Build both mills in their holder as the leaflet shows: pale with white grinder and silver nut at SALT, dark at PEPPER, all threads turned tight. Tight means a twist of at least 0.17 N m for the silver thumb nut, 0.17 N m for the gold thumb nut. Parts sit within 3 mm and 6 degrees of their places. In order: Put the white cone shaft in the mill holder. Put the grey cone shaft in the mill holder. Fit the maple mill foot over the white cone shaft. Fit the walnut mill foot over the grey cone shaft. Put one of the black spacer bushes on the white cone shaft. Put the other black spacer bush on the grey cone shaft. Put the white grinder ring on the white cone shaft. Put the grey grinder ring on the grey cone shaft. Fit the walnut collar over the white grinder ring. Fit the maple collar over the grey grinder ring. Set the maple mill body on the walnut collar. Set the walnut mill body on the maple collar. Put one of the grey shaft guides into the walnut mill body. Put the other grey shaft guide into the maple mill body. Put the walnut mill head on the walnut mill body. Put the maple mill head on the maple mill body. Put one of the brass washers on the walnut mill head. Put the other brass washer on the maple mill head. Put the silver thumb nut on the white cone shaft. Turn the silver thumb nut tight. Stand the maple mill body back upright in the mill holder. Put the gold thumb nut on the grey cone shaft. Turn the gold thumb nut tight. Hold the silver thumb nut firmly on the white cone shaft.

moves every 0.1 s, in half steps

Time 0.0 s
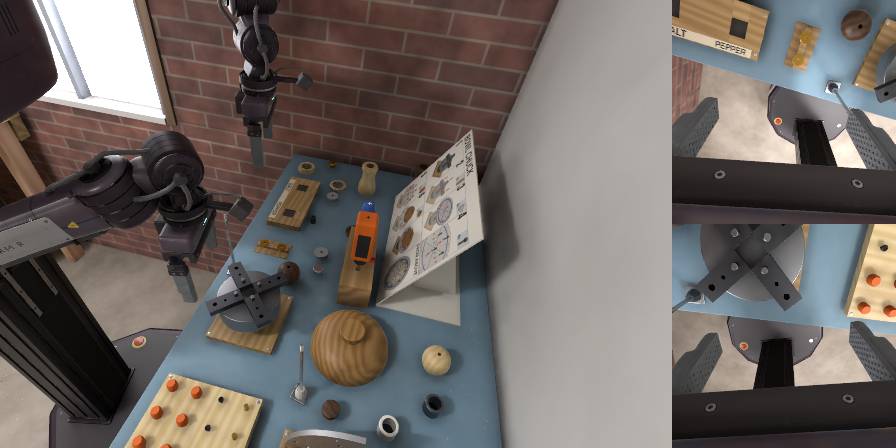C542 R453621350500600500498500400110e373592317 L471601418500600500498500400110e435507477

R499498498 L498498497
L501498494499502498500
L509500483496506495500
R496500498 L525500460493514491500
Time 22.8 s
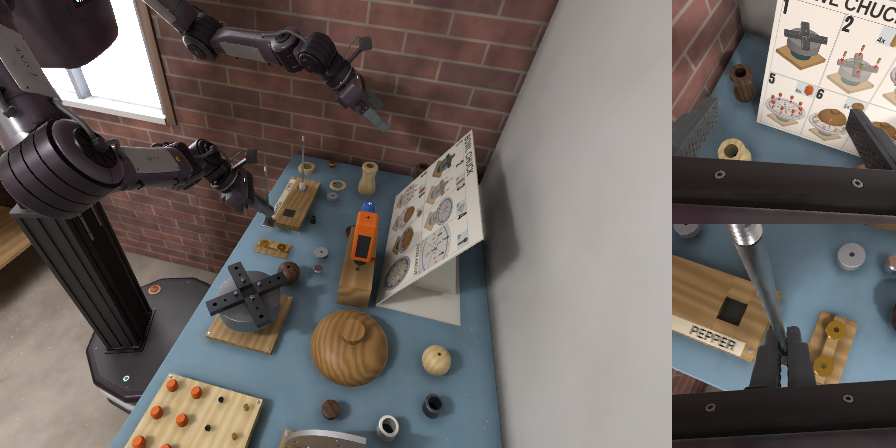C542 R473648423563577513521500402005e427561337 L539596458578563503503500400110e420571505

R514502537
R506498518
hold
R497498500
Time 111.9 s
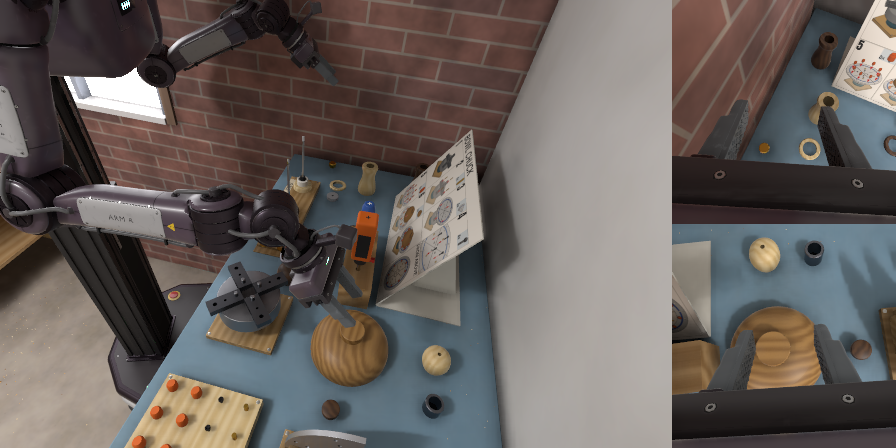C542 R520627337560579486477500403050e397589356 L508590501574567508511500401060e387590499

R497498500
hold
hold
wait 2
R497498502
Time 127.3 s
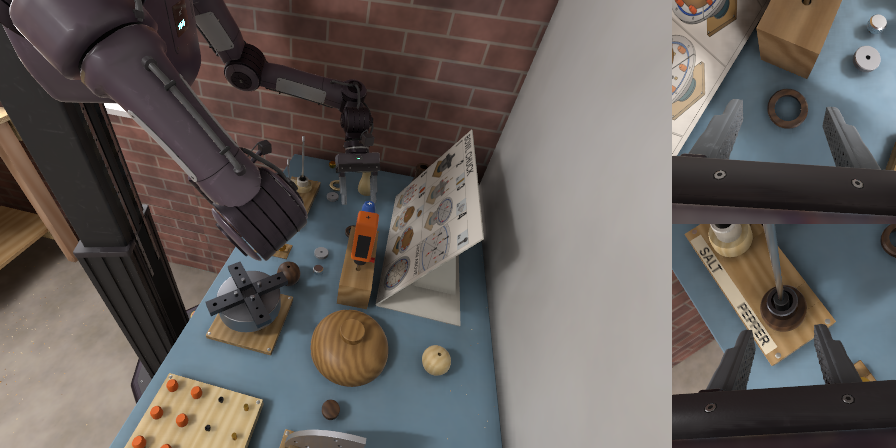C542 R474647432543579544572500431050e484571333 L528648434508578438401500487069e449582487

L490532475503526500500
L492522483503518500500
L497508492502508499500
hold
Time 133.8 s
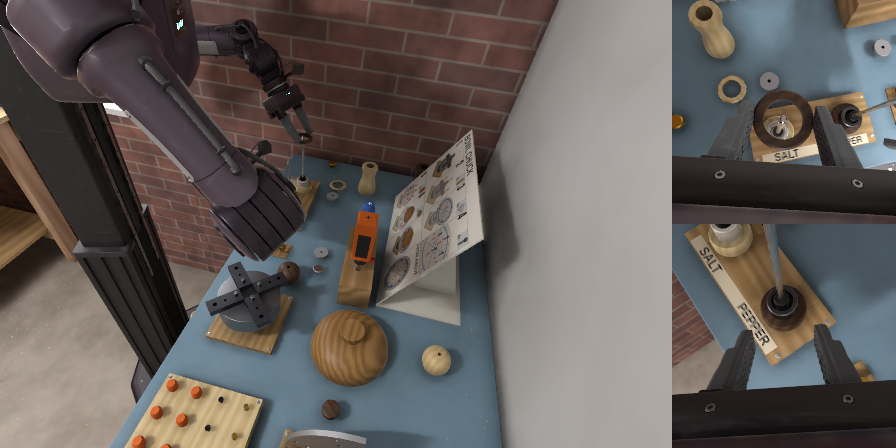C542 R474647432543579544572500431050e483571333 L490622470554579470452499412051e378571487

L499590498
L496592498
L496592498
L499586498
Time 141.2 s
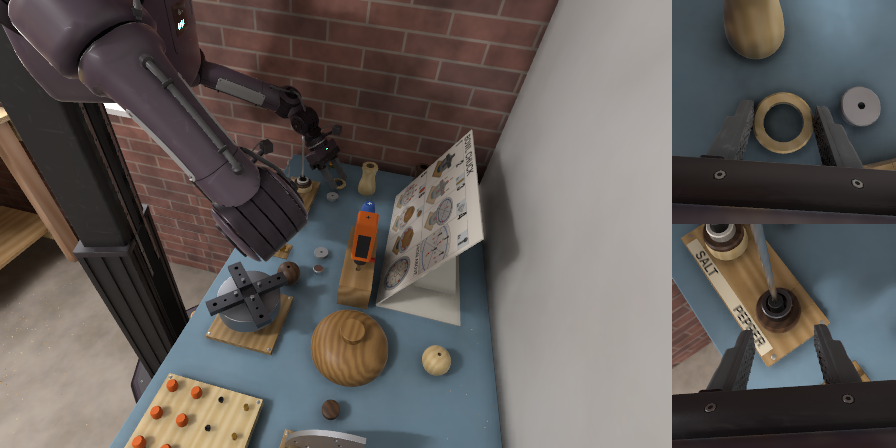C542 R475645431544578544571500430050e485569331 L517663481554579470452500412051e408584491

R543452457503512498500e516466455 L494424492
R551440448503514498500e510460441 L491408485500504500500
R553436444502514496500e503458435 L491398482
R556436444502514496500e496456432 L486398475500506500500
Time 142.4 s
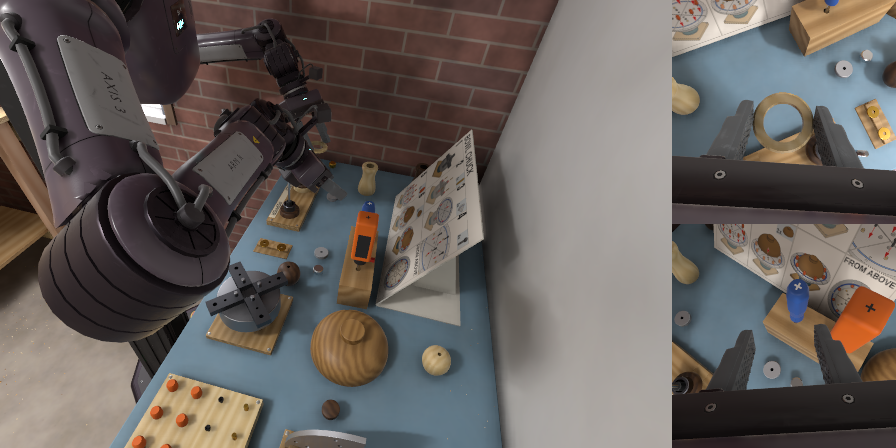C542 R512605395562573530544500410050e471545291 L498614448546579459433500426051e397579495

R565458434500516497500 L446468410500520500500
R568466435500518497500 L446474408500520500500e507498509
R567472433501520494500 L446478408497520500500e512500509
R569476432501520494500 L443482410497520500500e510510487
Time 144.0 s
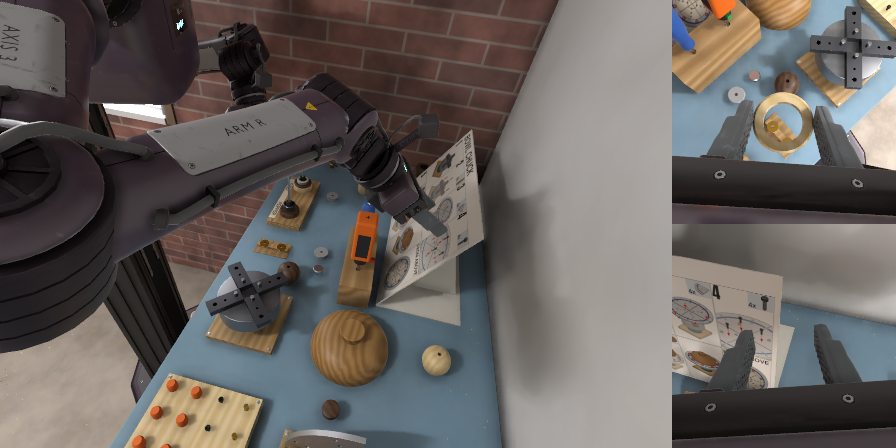C542 R550590358574567508511500401050e463531282 L475605409532579448414500448051e399582488

R496500505 L496502505
R496498505
hold
L497500502
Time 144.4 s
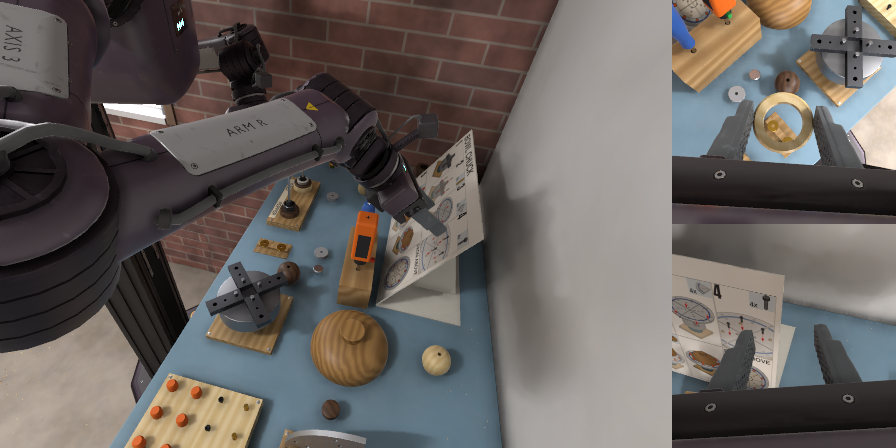C542 R549590359574567508511500401050e463532283 L475606409532579448414500448051e398582489

hold
hold
B503508500
B508521500
B513535500
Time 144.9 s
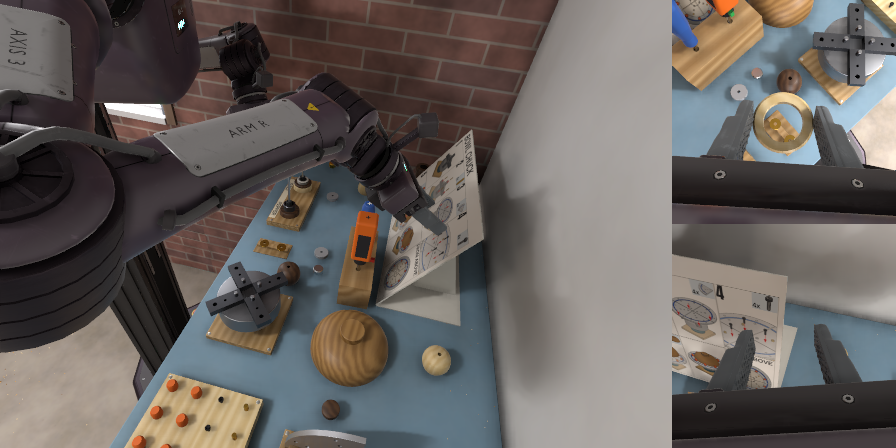C542 R550591361574567509511501401050e465532287 L476606412532579448414501448051e399582493

B516545501
B517547501
B515542501
B511530501
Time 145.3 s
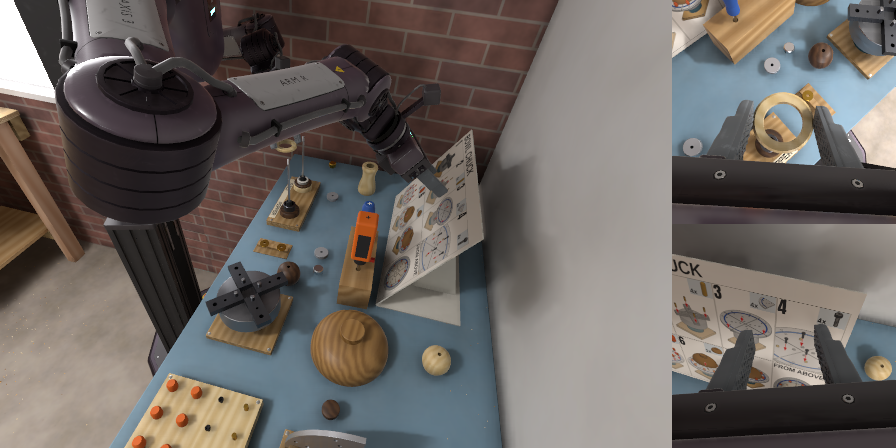C542 R556590386574567508511500401050e470532308 L482606437532579447415500448051e403582514

B505515500
hold
hold
hold
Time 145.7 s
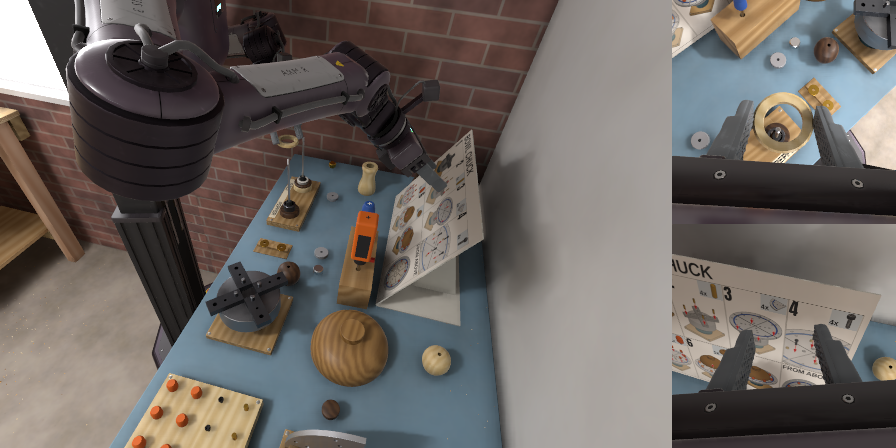C542 R556590386574567508511500401050e469531311 L482606437532579448414500448051e404582517

hold
hold
hold
hold
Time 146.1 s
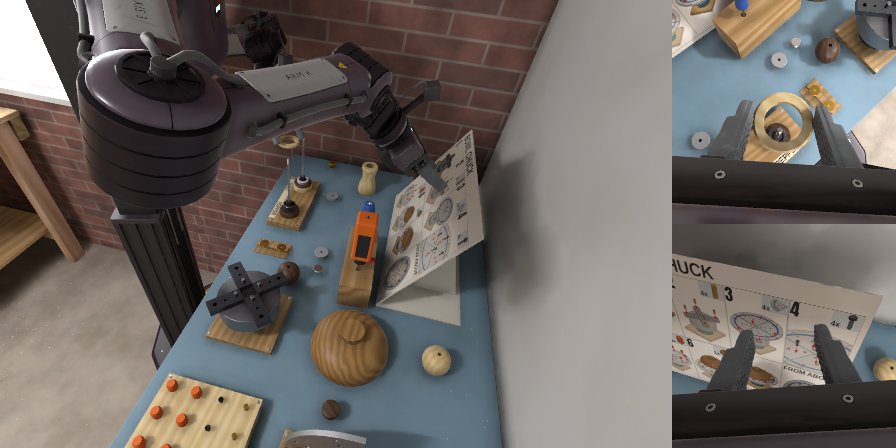C542 R557590388574567508511500401050e471532311 L483606439532579448415500448051e404582517

hold
hold
L496510498
L498520504
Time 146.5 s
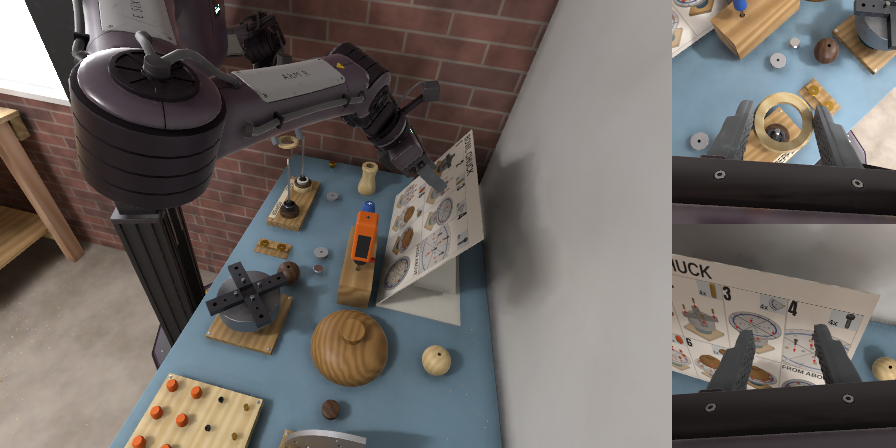C542 R556590387574567508511500401050e470532311 L482607438532579448414500448051e403581518

L498524507
L498524507
hold
L497504500
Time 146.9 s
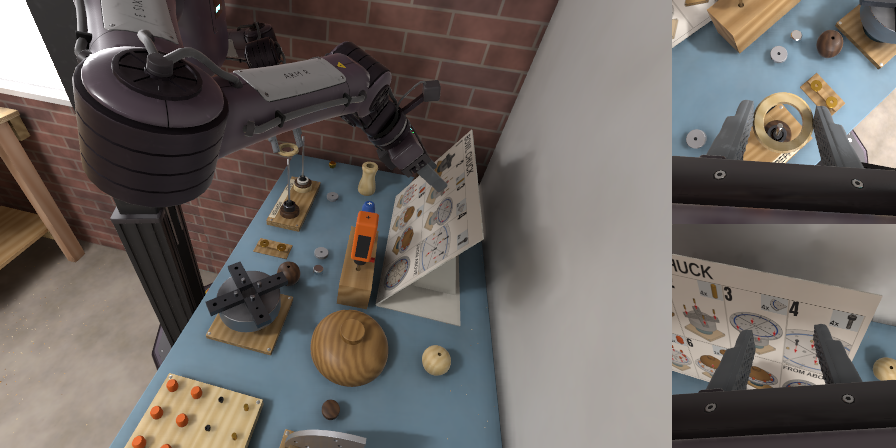C542 R556590387574567508511500401050e470532311 L482611439532579448415500448051e400579520

L497500500
hold
L498502501
L498516504
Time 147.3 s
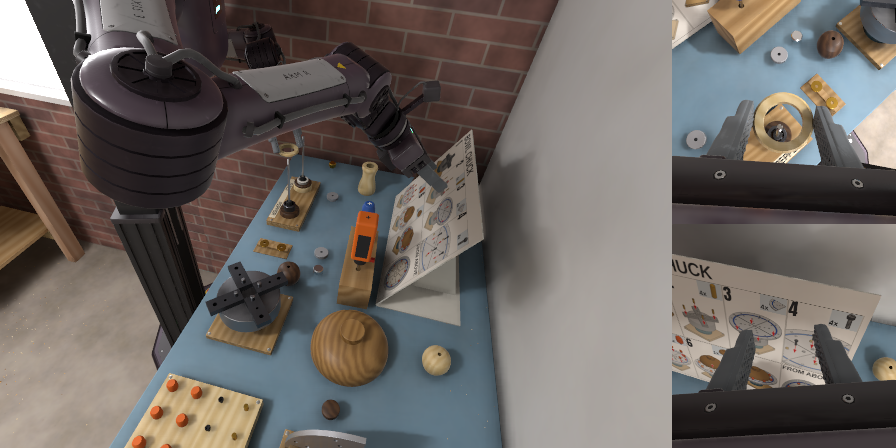C542 R556590387574567508511500401050e470532311 L482612438532579448414500448051e399579520

L498536507497500500500
L496560505
L498580504
L500592503e487496493
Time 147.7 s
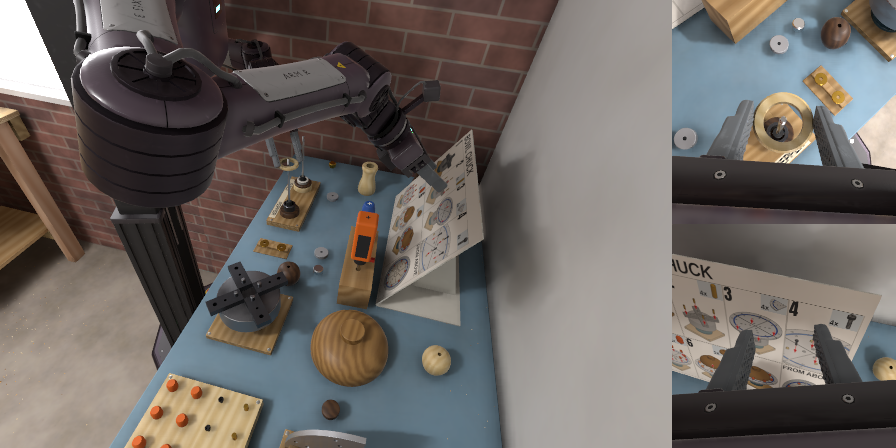C542 R556590387574567508511500401050e470532311 L482625439532578447414499448051e396576522

L498594501
L497592500
L498588501
L497568502
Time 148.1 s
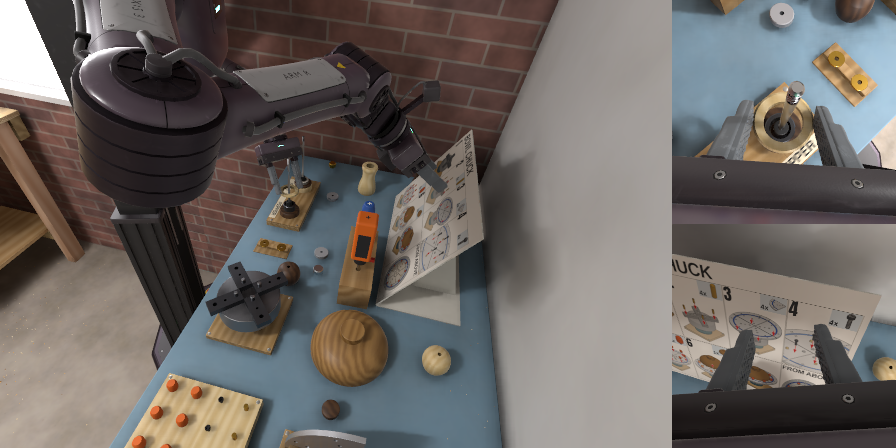C542 R556590387574567508511500401050e470532311 L482646439532578447414500448051e396577519

L497548502
L497530502
L497522502
L498518501
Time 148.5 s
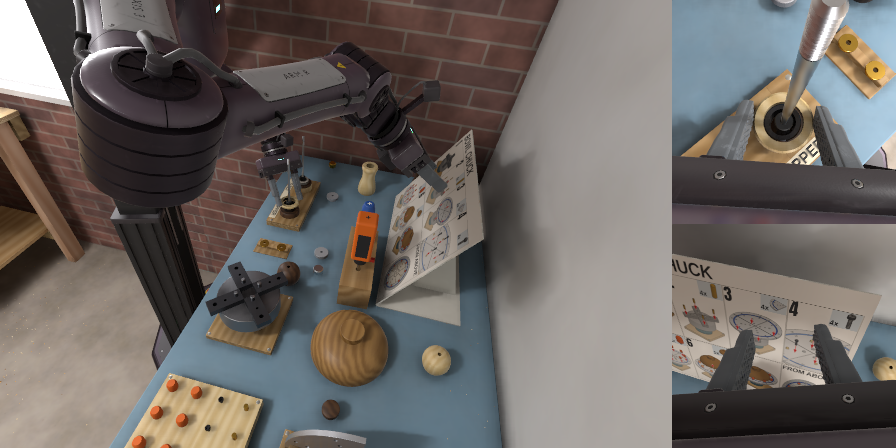C542 R556590387574567508511500401050e470532311 L482654439532578447414500448051e397579518

L498516501
L498514501
L498512501
hold
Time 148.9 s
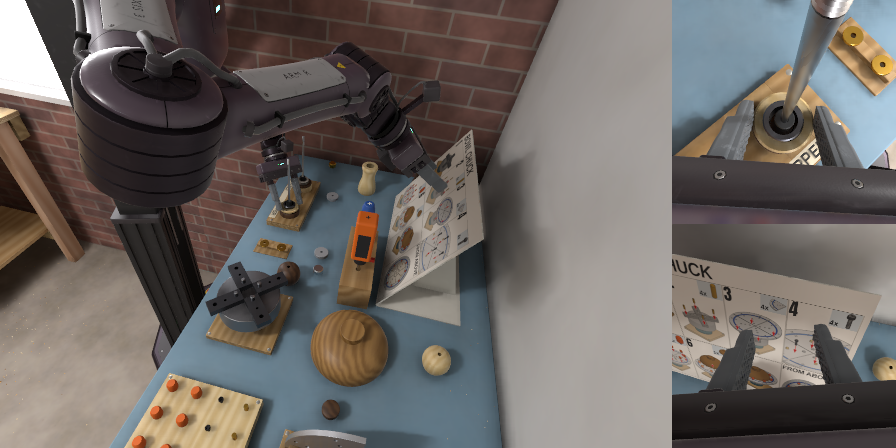C542 R556590387574567508511500401050e470532311 L482657439532578447414500448051e398579517

hold
hold
L498500501500500500518
hold
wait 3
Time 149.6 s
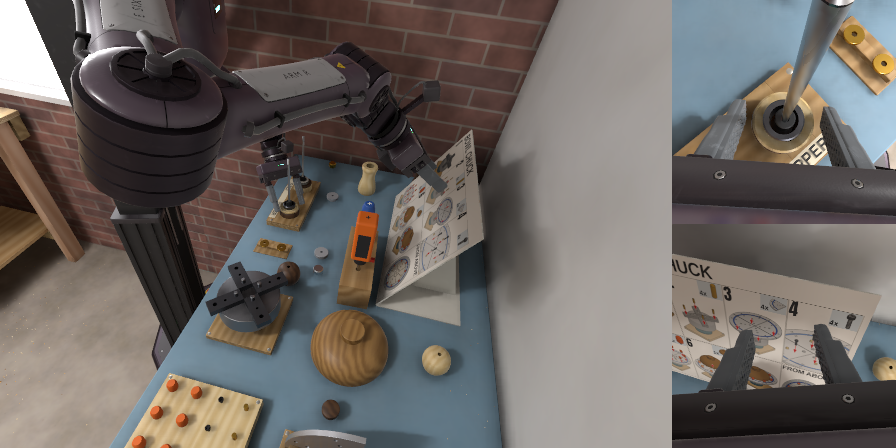C542 R556590387574567508511500401050e470532311 L482658439532579447415500448069e398579517

hold
hold
hold
R495500509500498500518 L495492506
R490508523500494500500 L488484517
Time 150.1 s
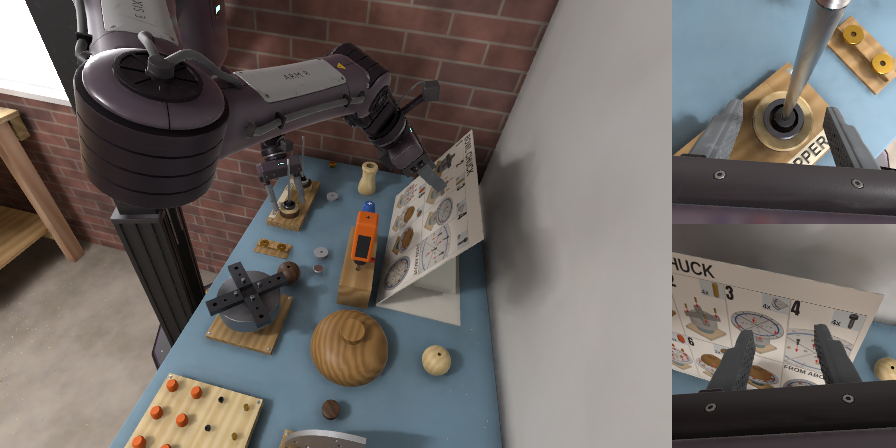C542 R556591388574567509512500401050e470532311 L482656440532578447415500448069e398579517

R483522543500490503500 L480472530
R476538567498486504500 L470460543
R471546580498482504500 L470460543
R469550584498478504500 L479470534
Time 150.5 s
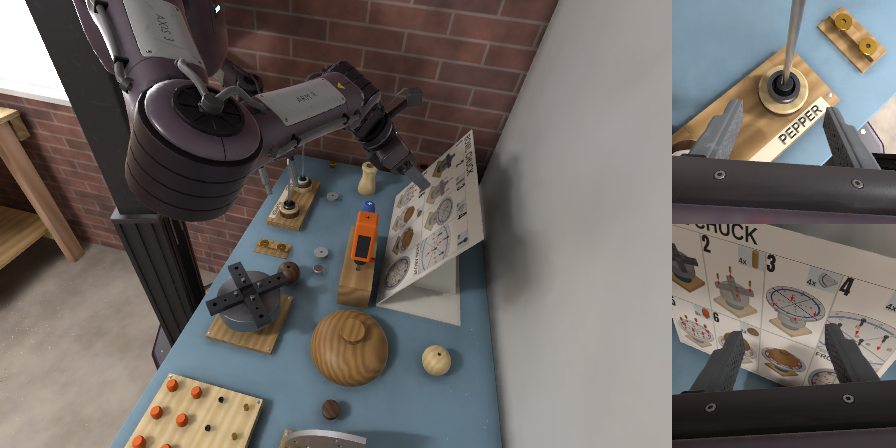C542 R551600403570569517524500403068e475539315 L476649449532579447415500448069e393572525

R471550583498478504500 L486480521
R470552582499480506500e531538537
R468550580499480506500e532536541
R470550582498478504500e529538544
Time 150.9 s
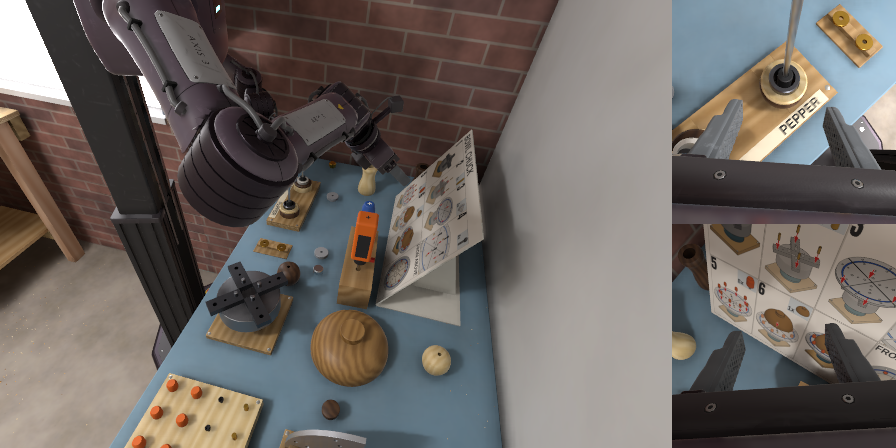C542 R545612422564572527539500408068e482548324 L475647450532578447414500448069e392570528

R467550581498478504500e528536546
R468550583498480504500
R470550582498480504500
R468550580498480504500
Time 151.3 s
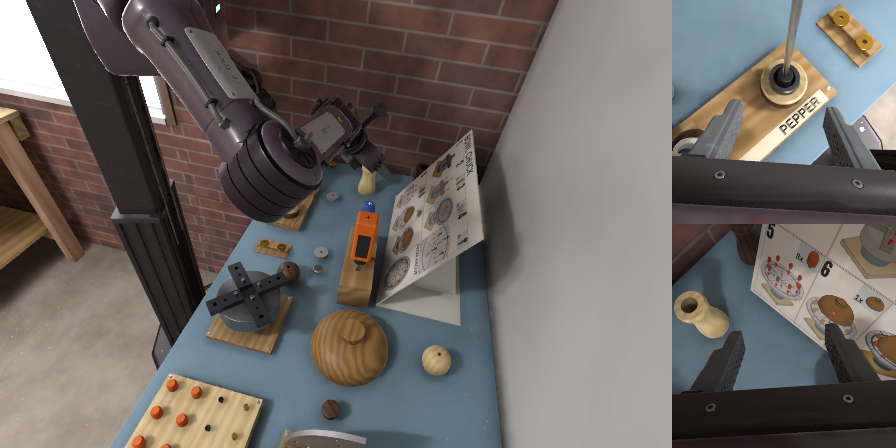C542 R538624440556575535554500416068e488557335 L475647450532578447414500448069e392570528

R468550580498480504500
R468550580498478504500e523528563
R467550579496478505500e521524567
R469548577496480505500e515524569
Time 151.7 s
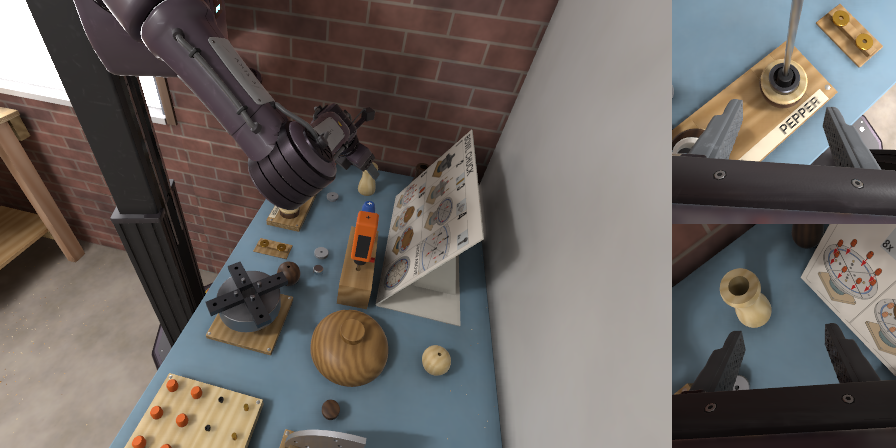C542 R532635458547578542567500425068e492563349 L475647450532578447414500448069e391570528

R473540566497484502500
R480528546498488501500
R487516525498492501500
hold
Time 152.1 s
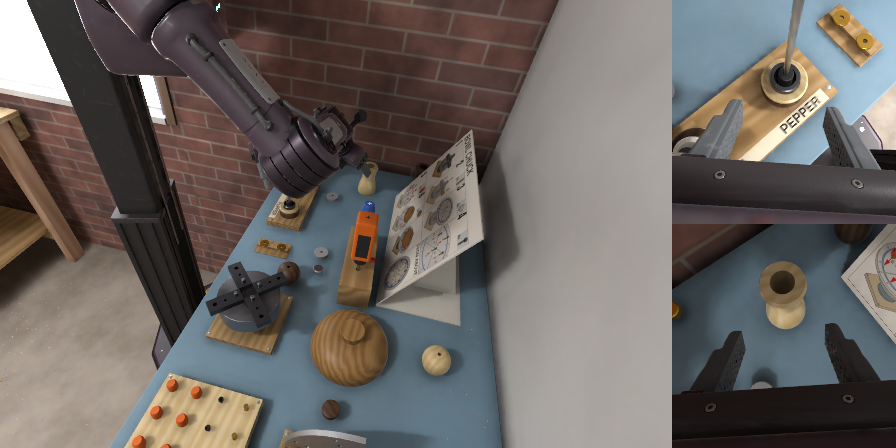C542 R528641468543579544572499431068e493567359 L475647451532578447414500448069e391570528

hold
hold
R499498498
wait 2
R498500497
hold
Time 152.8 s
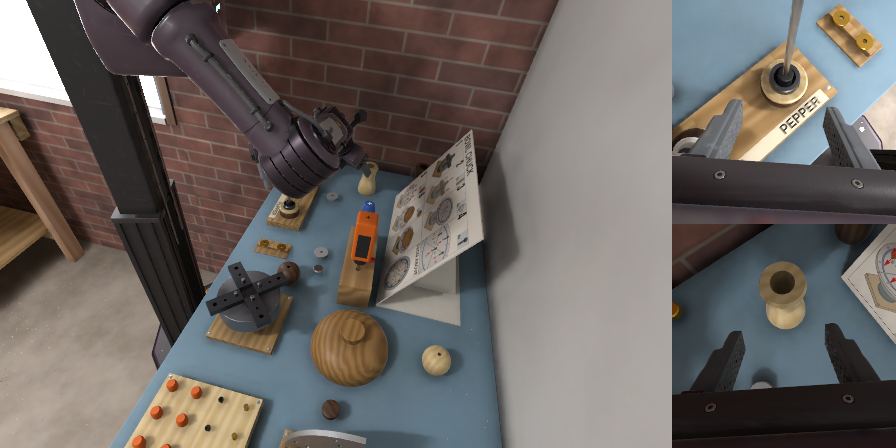C542 R529641468543579544572499431068e494567360 L475647450532578447414500448069e391570528

hold
hold
R511506511
R526514523
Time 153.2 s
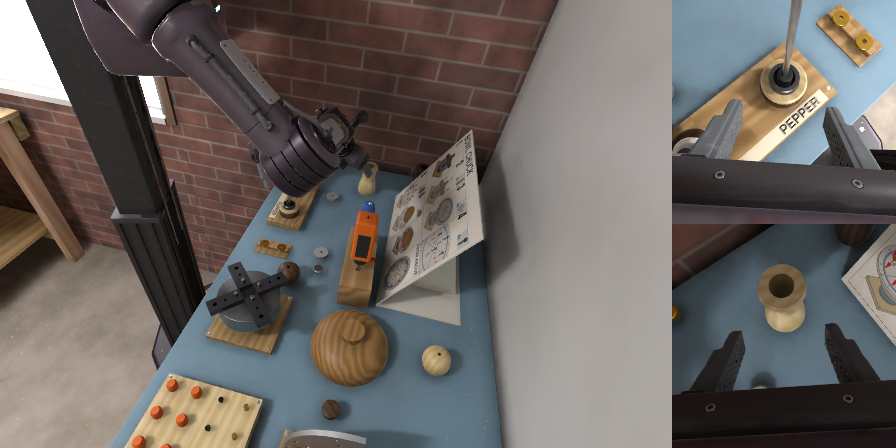C542 R531642469543579544572499431068e494567361 L475647450532578447414500448069e392570528

R535520536
R540522542
R534520534
R522516521502500499494e507498535
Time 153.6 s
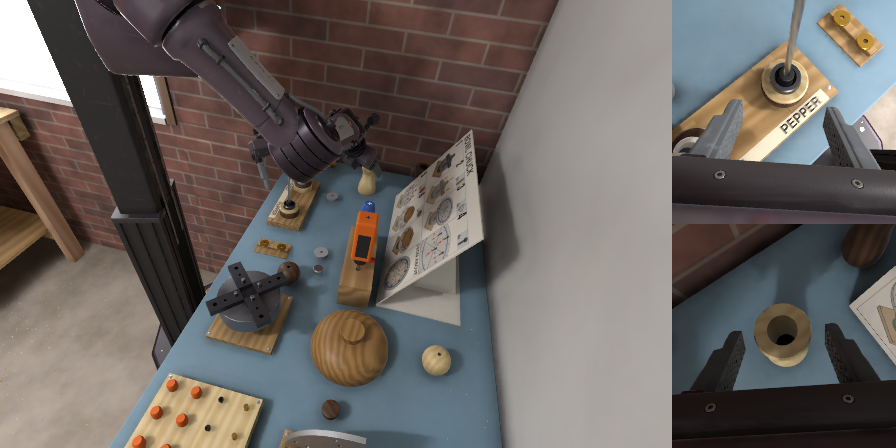C542 R539647478543579544572500431068e495569372 L475647451532578447414500448069e392570528

R511510511
R505504504
R500502500
hold
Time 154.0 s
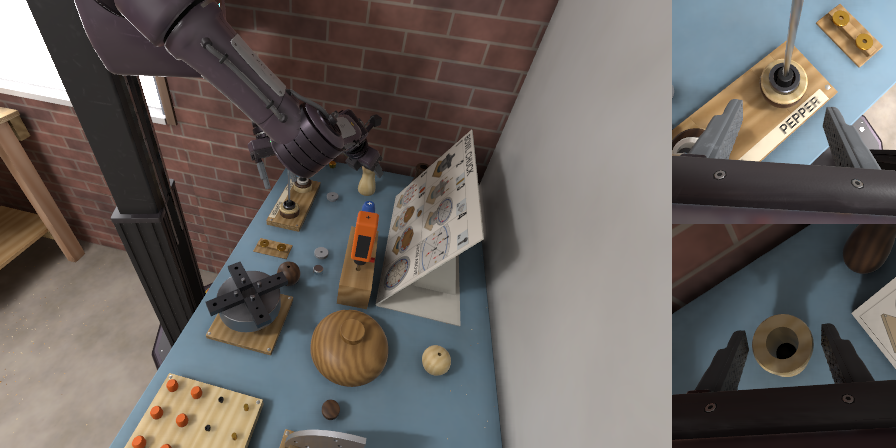C542 R540649479543578545572500431062e495568375 L475647450532578447414500448069e391570528

R498500497500500500494
hold
R498498497500500500494
hold
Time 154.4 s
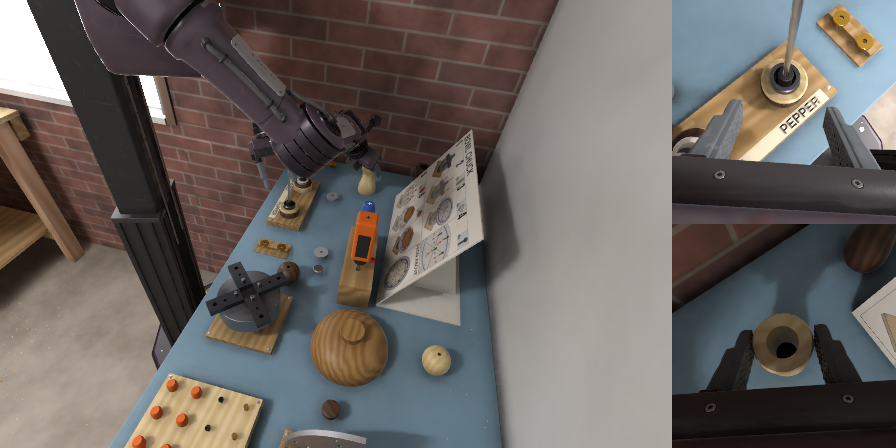C542 R540649479543579545572500431050e495568375 L475647450532578447414500448069e391570528

R499498498500500500494
hold
hold
R499484498500500500494
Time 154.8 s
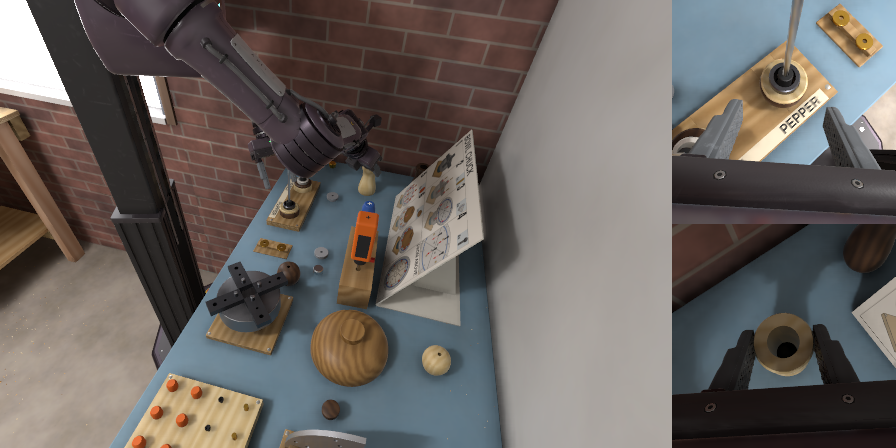C542 R540649479543579544572500431048e495568375 L475647450532578447414500448069e391570528

R499466498
R499446498
R498432497
R499422498e513484485
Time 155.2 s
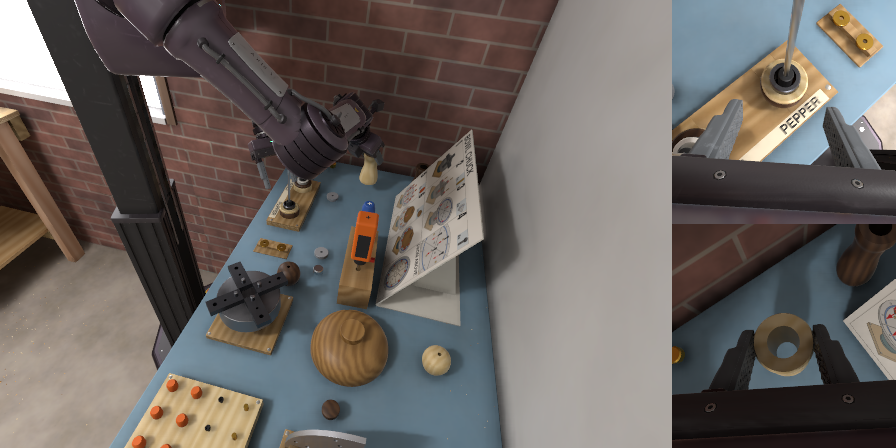C542 R540636479543579544572500431047e497567372 L475647450532578447414500448069e391570528

R499420498e514484489
R499436498e508488494
R499458498e504494499
R499478498
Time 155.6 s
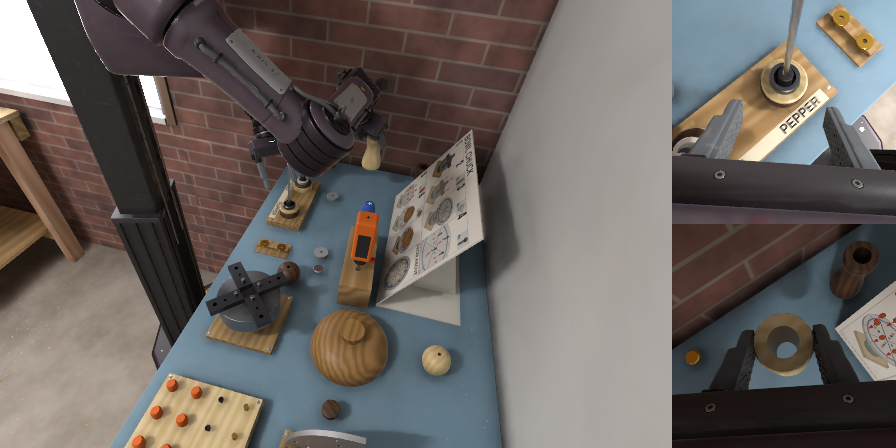C542 R540624479543579544572500431047e499564370 L475647450532578447414500448069e391570528

R499492498
hold
hold
B497499500
B487495500
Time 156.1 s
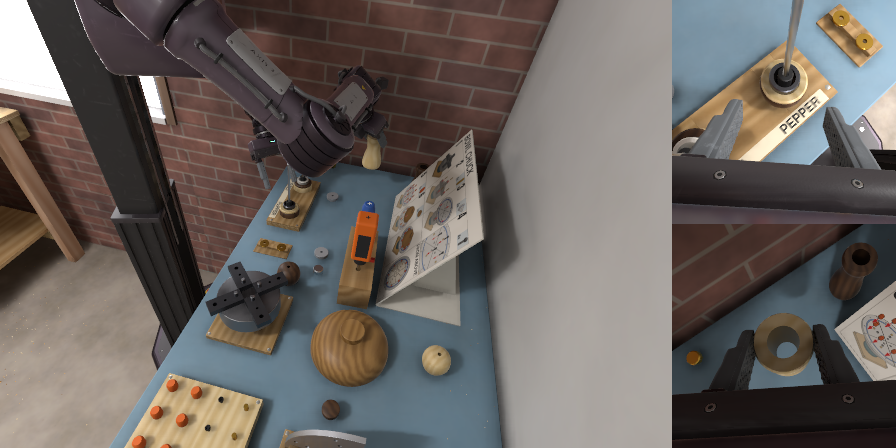C542 R540624479543579544572500431047e498564369 L475647450532578447414500448069e391570528

L496498498 B473490500
B461485499
B452481499
B447479499
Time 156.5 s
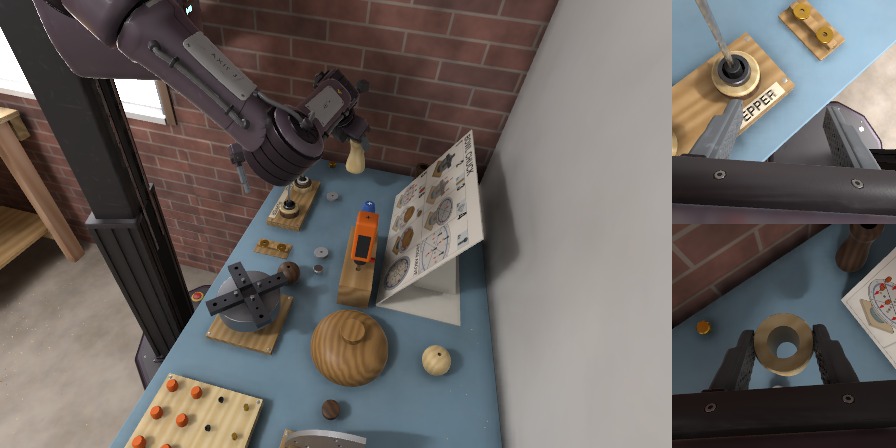C542 R525624471543579544572500431047e483564360 L460647442532578447414499448069e375569520

B447479499
B452481499
B460485499
B471489499
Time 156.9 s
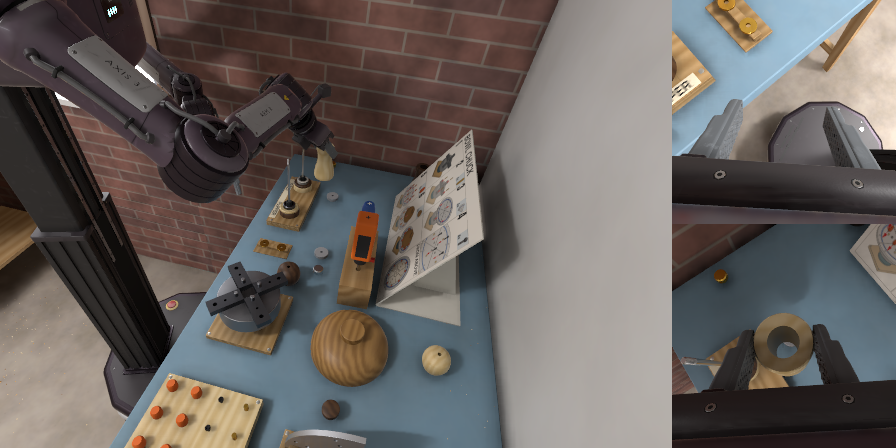C542 R503623459543578544572500431047e462564350 L439647431532578447414500449069e356570509

B485494500
hold
hold
hold
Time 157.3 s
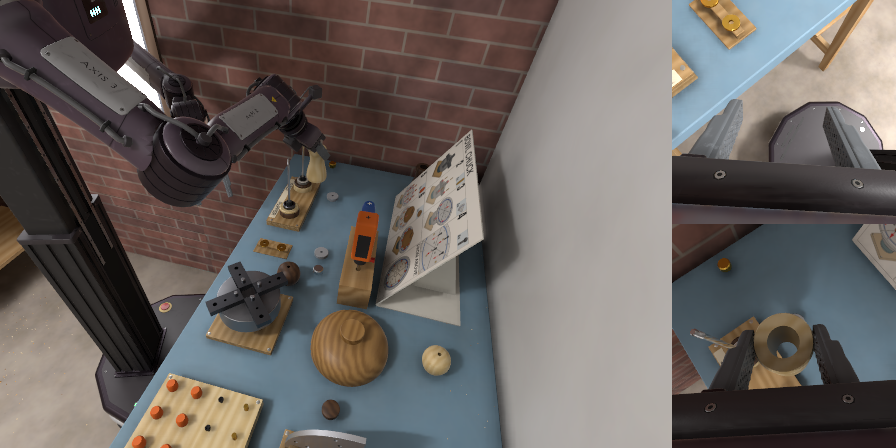C542 R501624457543579544572500431047e459564348 L436647429532578447414500449069e352570507

hold
hold
hold
hold
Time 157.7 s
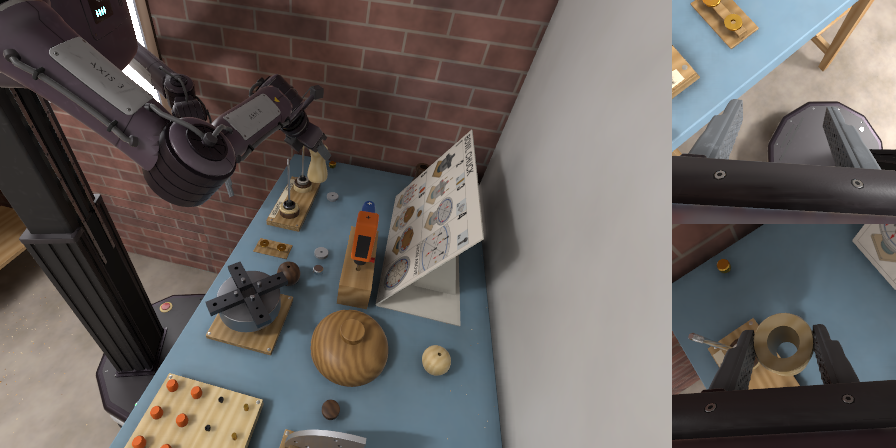C542 R500624457543579544572500431047e459564348 L436647429532578447414500449069e352569507

hold
hold
hold
R483482501500496500500
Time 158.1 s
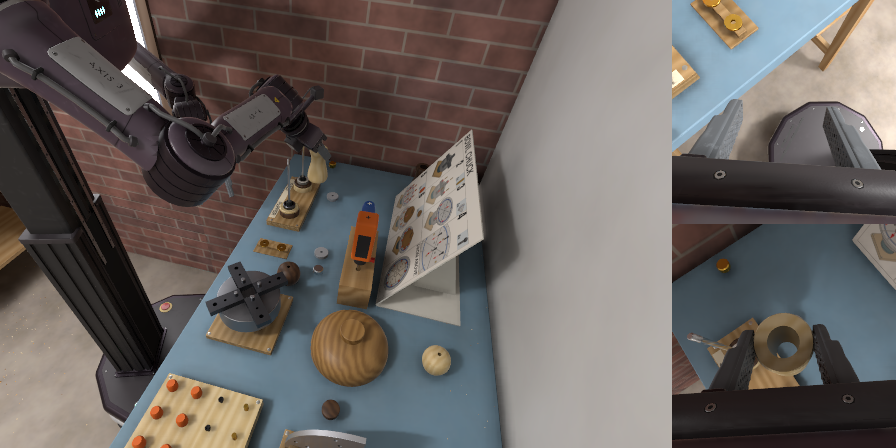C542 R501624457543579544572500431047e459564348 L436647430532578447414500449069e352570507

R462468504500492500500
R445454507500488500500
R431440513500486500500
R423434514500484500500e501500507
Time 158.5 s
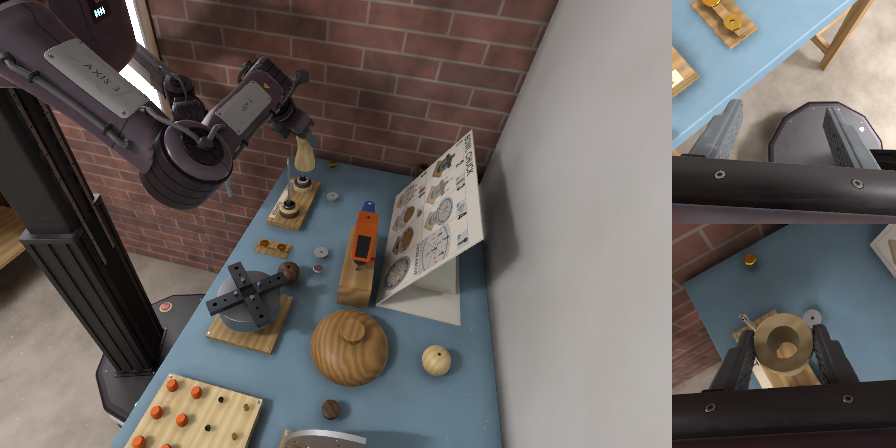C542 R490614459539579548578500437047e458565348 L436647429532578447414500449069e352570507

R421434516500482500500e502500516
R421434516500482500500e501504524
R424436513500482500500e500504533
R442450510500486500500e502502532
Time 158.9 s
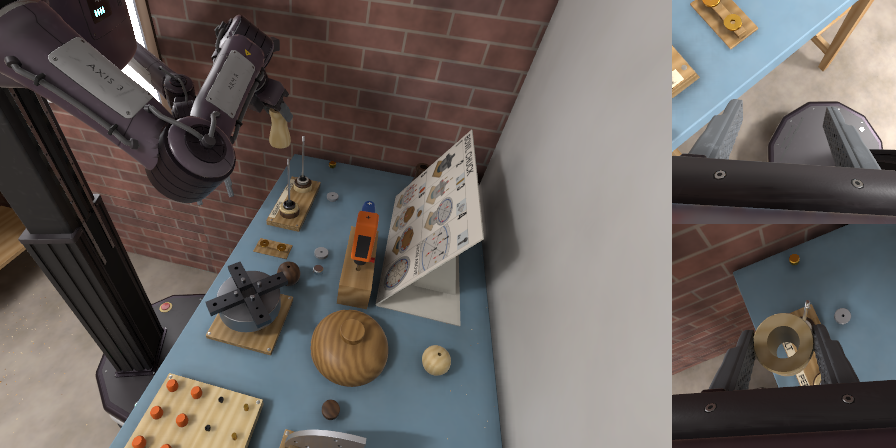C542 R473600463532579553586500448047e458565352 L436647429532578447414500449069e352570507

R459466506498490501500
R480482503
R493494501
R498498497
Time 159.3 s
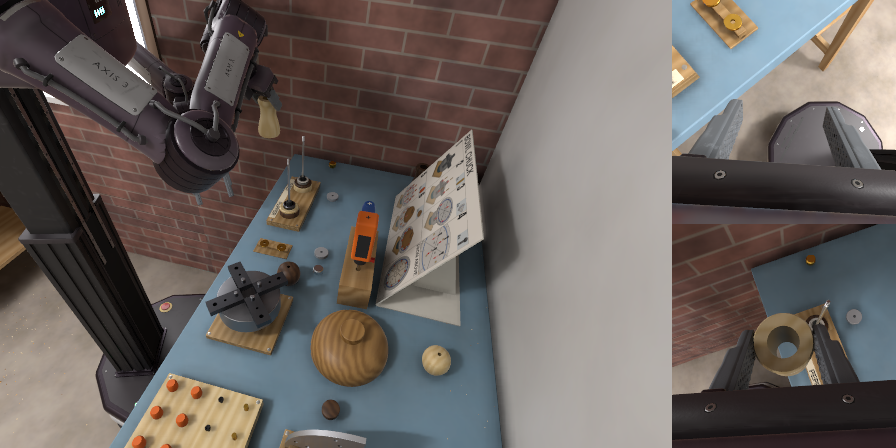C542 R468595464529579554588500452047e459565356 L436647430532578447414500449069e352570507

hold
R500498497
R514498505
R534498511503500500500
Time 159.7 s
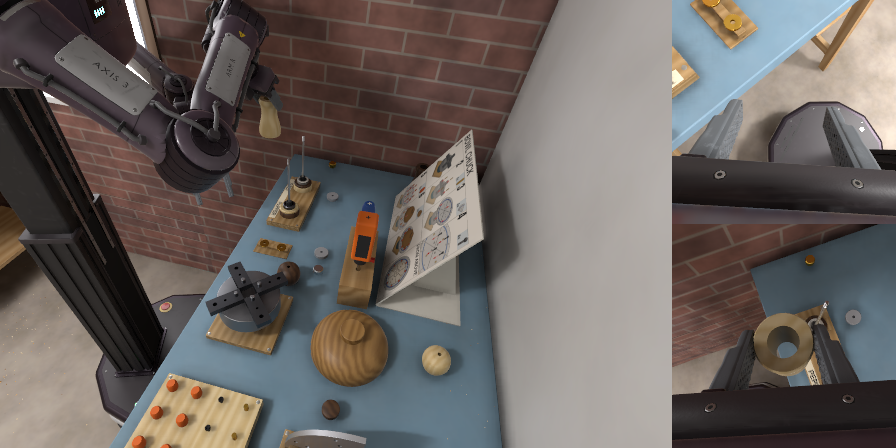C542 R469595465529579554588500452047e459565357 L436647429532578447414500449069e352570507

R555498518
R570500522502500499500
R574506524
R564518521
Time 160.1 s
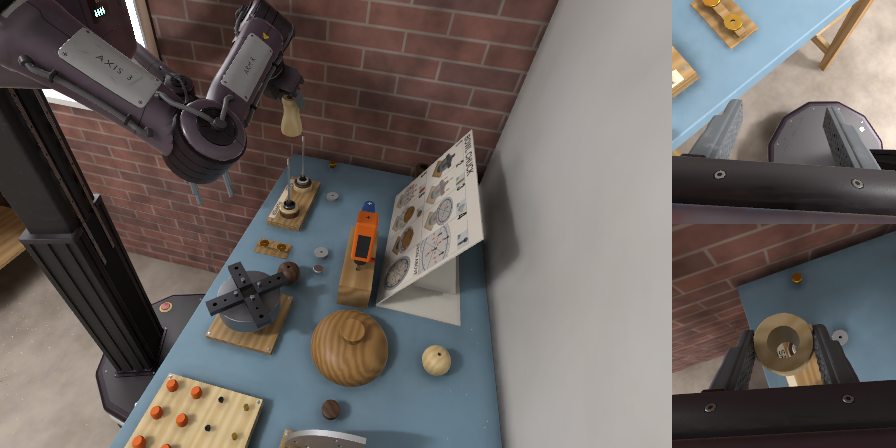C542 R484596470529579554588500452047e461562359 L436647430532578447414500449069e352570507

R539546511e502498496
R511574501e493510485
R499590496e487518483
R496596495e483520488
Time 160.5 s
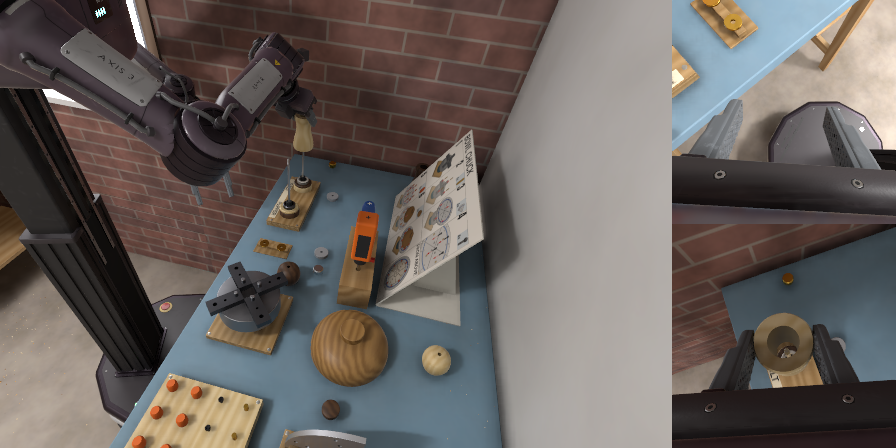C542 R489611472530579554588500452047e460563357 L436647430532578447414500449069e352570507

R496596495e484518495
R498592497e486516501
R496576498
R495552496
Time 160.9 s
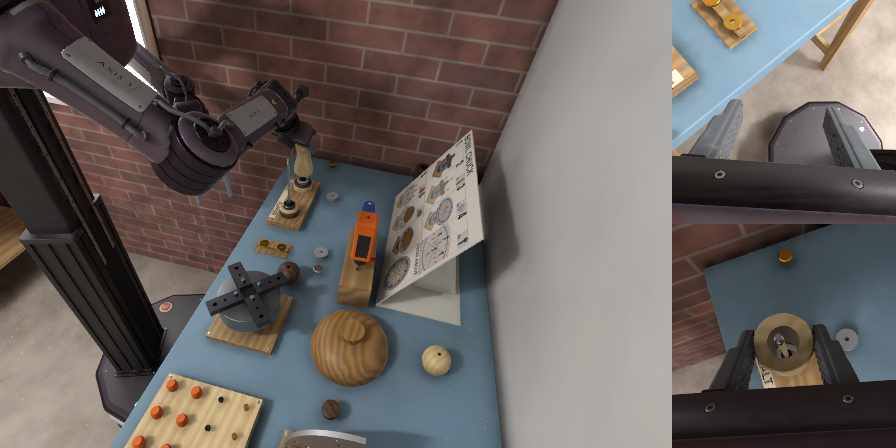C542 R490631472530578554588500452047e457567357 L436647430532578447414500449069e352570507

R494534495
R495522496
R496514498
R498512497
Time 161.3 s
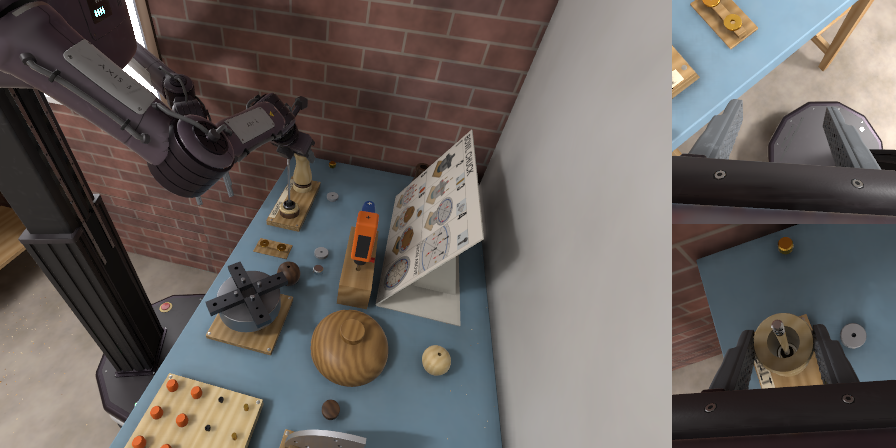C542 R489637472530578555588500452047e456568358 L436647429532578447414500449069e352570507

R499506498
R498502497
hold
hold
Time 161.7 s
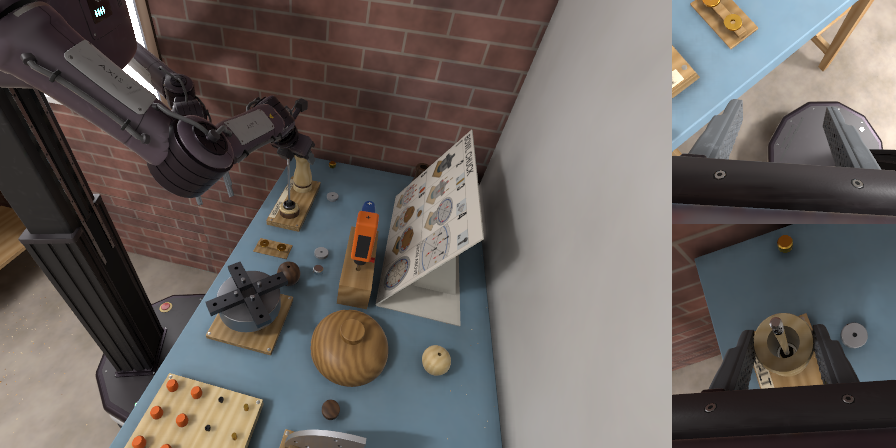C542 R489638472530578555588500452047e456569358 L436647430532578447414500449069e352570507

hold
hold
R499500498500500500520
hold
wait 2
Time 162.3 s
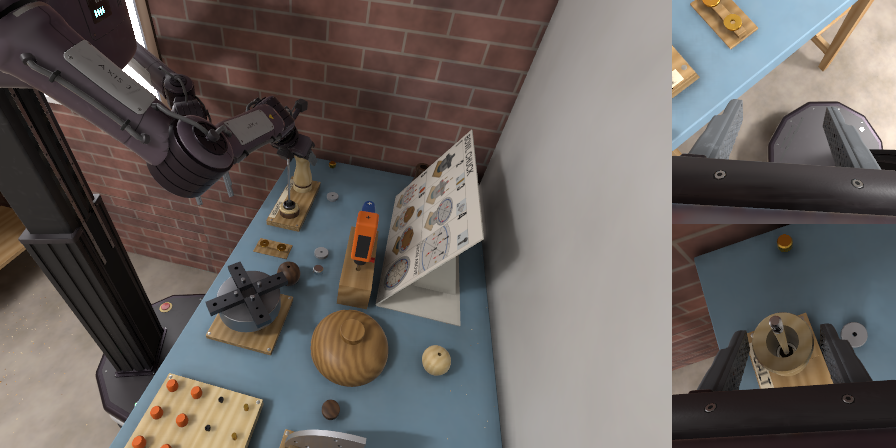C542 R489638472530578554588500452067e456569358 L436647429532578447414500449069e352570507

hold
hold
R493492491
R487480480
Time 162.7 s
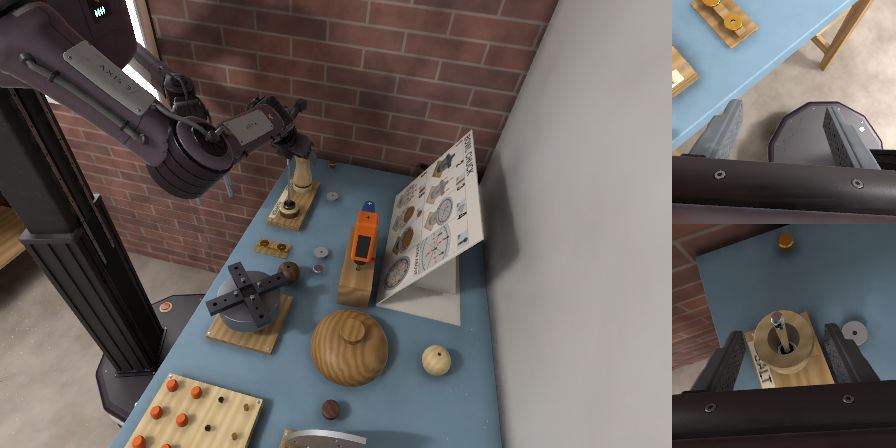C542 R488637471530578554588500452067e456569358 L436647430532578447414500449069e352570507

R480468465
R475456451
R475448441502504499494e501488436 L504492505500496500494
R478442436502510499500 L516482518500488500500
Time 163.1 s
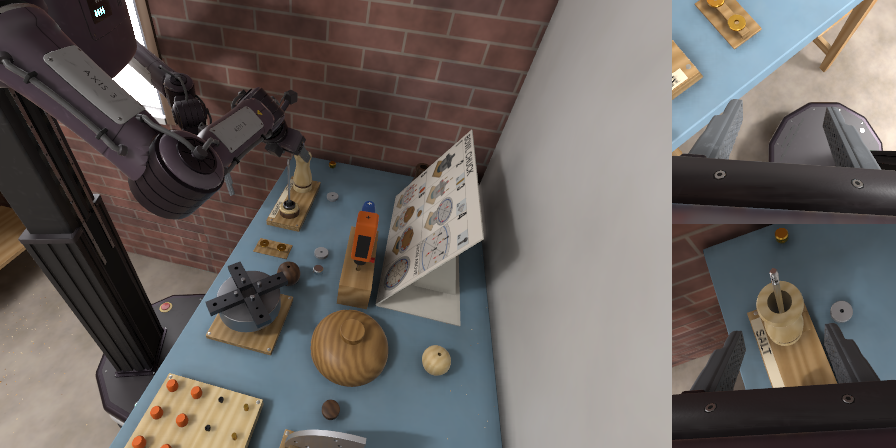C542 R483627460531578554587500450067e455567345 L437646431533578447416499446069e352569507

R482444428502516499500 L531474534500478500500
R485452418504522499500 L545466549500470500500
R486470410505526496500 L551460556502464499497
R487496404506528495500e467478415 L553460558502464499500
